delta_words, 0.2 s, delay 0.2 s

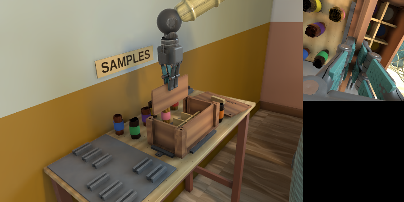R 56 306 856, 0 100 1, 76 1 -65, 8. Camera 507, -2 40 92, 100 6 0

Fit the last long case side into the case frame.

R down 13 near 1 tipaway 0 close 3
